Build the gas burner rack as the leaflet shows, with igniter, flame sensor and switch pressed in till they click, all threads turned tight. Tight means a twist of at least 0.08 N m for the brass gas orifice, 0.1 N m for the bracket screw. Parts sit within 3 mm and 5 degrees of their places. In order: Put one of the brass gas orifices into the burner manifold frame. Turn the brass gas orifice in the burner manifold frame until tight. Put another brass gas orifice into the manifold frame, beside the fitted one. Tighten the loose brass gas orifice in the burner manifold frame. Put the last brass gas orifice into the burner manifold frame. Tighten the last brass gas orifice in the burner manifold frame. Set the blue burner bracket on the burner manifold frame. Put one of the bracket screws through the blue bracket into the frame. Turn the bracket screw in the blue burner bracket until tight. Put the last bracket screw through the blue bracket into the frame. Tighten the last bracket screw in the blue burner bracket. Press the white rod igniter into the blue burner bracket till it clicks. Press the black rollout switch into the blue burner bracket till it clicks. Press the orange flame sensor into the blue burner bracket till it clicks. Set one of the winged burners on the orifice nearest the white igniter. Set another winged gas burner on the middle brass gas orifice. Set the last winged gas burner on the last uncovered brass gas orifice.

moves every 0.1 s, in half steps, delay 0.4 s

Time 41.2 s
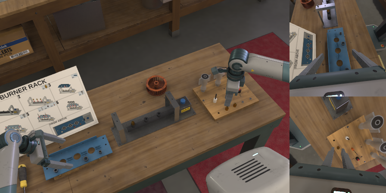C552 R586773451500600500520500598031e662708413 L408774391551583523541500409120e395725293

hold
hold
hold
hold
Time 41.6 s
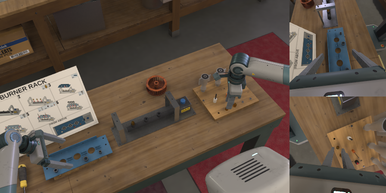C552 R588778451500600500509500600031e664710412 L408774391551583523541500409120e395725293

R500498498
R498498498
hold
hold
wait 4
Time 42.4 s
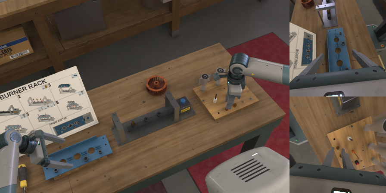C552 R587778451500600500509500600031e663710412 L408774391551583523541500409120e395725293

R502518498
R502538500
R502550500
R502546500
R502530498
R502514498
hold
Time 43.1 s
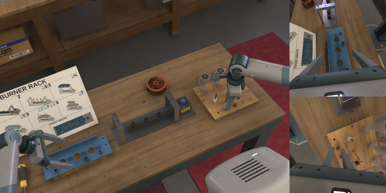C552 R587780451500600500509500600031e663711412 L408774391551583523541500409120e395725293

hold
R500500498500500500469
hold
hold
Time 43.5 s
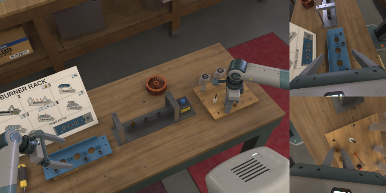C552 R587786452500600500509500600031e663713412 L408774391551583523541500409120e395725293

R502498498
hold
hold
hold
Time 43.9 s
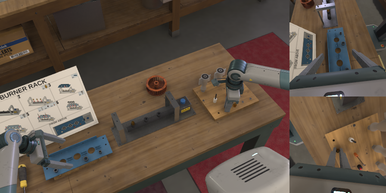C552 R587787452500600500509500600013e663713412 L408774391551583523541500409120e395725293

R500474498500486500500
R498446498500468500500
R481414497500442500500e486460514
R458396493500422500500e466458526
R419400487500408500500e436462541
R384412482500400500500e401468554
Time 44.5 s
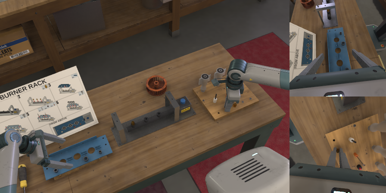C552 R587785451500600500506500600013e663713412 L408774391551583523541500409120e395725293

R361428480500398500500
R351436478500398500500
R346442476500400500500
R344448475500400500500
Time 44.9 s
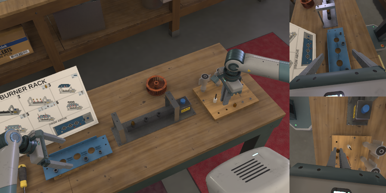C552 R579770450500600500463500593013e659707415 L408774391551583523541500409120e395725293

R342458473500398500500
R340470473500398502500
R339480471500398502500
R339486471500398502500
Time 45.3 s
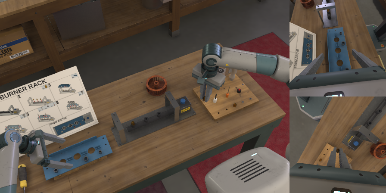C552 R555759447500600500418500558013e639703424 L408774391551583523541500409120e395725293

R339490469502398502500
R339496469502398502500
R348508472502398502500
R364526475500396502500
